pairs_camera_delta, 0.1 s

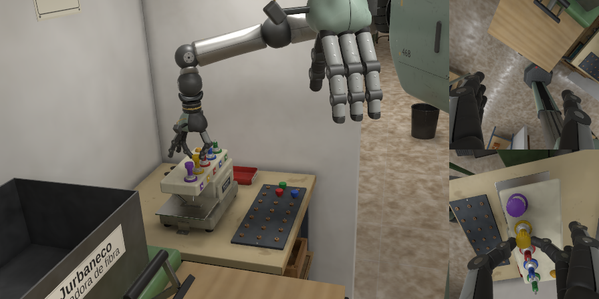R -93 15 1493, 5 92 39, -90 -12 41, 20, tips 0 -21 144, 23 81 144, 0 17 146, -23 78 145. L 151 -77 642, 7 92 37, -16 -36 92, 126, tips 0 76 145, 23 -74 147, 0 -74 147, -23 -74 147. Base. Camera 803, -7 -92 -37

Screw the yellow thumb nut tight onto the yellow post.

R: position x=+1 y=+1 z=+0 rotation rx=+1.4 ry=+21.1 rz=+8.5 grip=-15 thumb thumb_x=+0 thumb_y=+7 thumb_z=-3 index index_x=+0 index_y=+0 index_z=+0 middle middle_x=+0 middle_y=-12 middle_z=-5 ring ring_x=+0 ring_y=+0 ring_z=+0 | L: position x=+0 y=+0 z=+0 | base forward=+0 left=+0 turn_left=+0.0
